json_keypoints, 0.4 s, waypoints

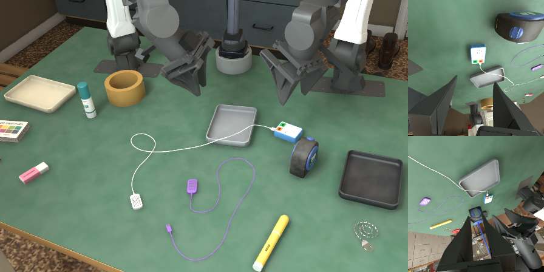R 321 -4 148, -6 62 -78, -95 20 22, 25. L 258 192 102, -4 -41 -91, 83 -52 20, 75. Camera 1048 245 682, -71 -24 -66, -26 96 -8
{"right": {"points": [328.0, -78.2, 241.8, 342.8, -8.5, 142.6, 299.8, 0.4, 152.6]}, "left": {"points": [263.0, 241.5, 211.6, 297.3, 167.2, 111.8, 218.4, 216.6, 93.1]}}

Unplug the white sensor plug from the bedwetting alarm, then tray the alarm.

{"right": {"points": [354.8, -38.4, 239.4, 360.1, 37.4, 143.8, 315.8, 28.9, 145.3]}, "left": {"points": [290.3, 249.9, 187.4, 314.9, 178.7, 82.6, 227.5, 215.8, 79.9]}}
